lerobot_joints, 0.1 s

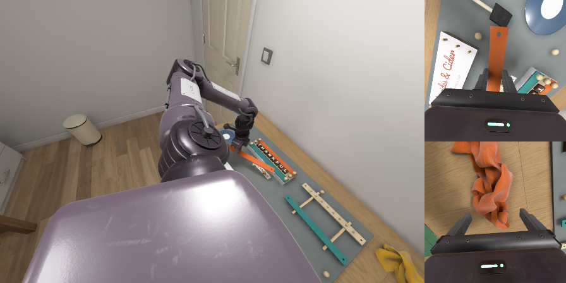R joints 15 -5 23 85 -58 -102 36, 492 -265 903, 0 0 -100, 0 100 0, 110. L joints 63 89 -97 92 -56 -2 42, 329 531 912, -1 0 -100, 77 64 0, 30. Torso joints 869. Base. Head 77 49. Camera 73 79 1576, 15 63 -76, 97 -23 0
{"right_j1.pos": 14.7, "right_j2.pos": -5.2, "right_j3.pos": 22.8, "right_j4.pos": 84.8, "right_j5.pos": -57.9, "right_j6.pos": -102.1, "right_j7.pos": 36.2, "right_grip.pos": 100, "left_j1.pos": 62.8, "left_j2.pos": 89.5, "left_j3.pos": -96.7, "left_j4.pos": 92.4, "left_j5.pos": -56.3, "left_j6.pos": -1.8, "left_j7.pos": 42.4, "left_grip.pos": 27, "t1.pos": 869.2, "forward.pos": 0.0, "left.pos": 0.0, "turn_left.pos": 0.0, "pan.pos": 76.5, "tilt.pos": 49.4}

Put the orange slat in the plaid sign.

{"right_j1.pos": 14.7, "right_j2.pos": -5.0, "right_j3.pos": 23.0, "right_j4.pos": 84.6, "right_j5.pos": -57.9, "right_j6.pos": -101.9, "right_j7.pos": 36.1, "right_grip.pos": 100, "left_j1.pos": 62.9, "left_j2.pos": 89.4, "left_j3.pos": -96.6, "left_j4.pos": 92.7, "left_j5.pos": -56.5, "left_j6.pos": -2.0, "left_j7.pos": 42.7, "left_grip.pos": 0, "t1.pos": 869.2, "forward.pos": -5.3, "left.pos": 13.8, "turn_left.pos": 5.5, "pan.pos": 76.4, "tilt.pos": 49.5}
